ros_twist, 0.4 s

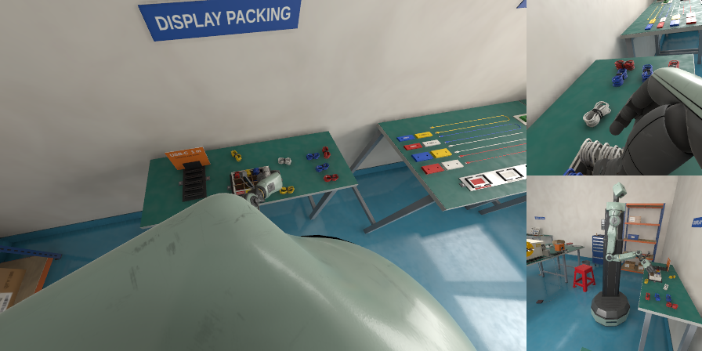R 336 416 876, 27 70 -67, 94 -33 4, 22, tips 19 28 149, 20 84 150, 8 53 90, -14 49 80. Base. Head 56 59. Camera 68 56 1597, 29 43 -85, 83 -56 0

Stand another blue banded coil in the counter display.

twist: {linear: {x: 0.095, y: 0.011, z: 0.062}, angular: {x: -0.88, y: -0.37, z: 0.36}}
gripper: {position: 0.025}
thumb: {thumb_x: 0.000, thumb_y: -0.006, thumb_z: 0.000}
index: {index_x: -0.002, index_y: 0.008, index_z: 0.000}
middle: {middle_x: 0.000, middle_y: 0.000, middle_z: 0.000}
ring: {ring_x: 0.000, ring_y: 0.000, ring_z: 0.000}
cmd_vel: {linear: {x: 0.000, y: 0.000}, angular: {z: 0.000}}
head: {pan: 0.00, tilt: 0.00}
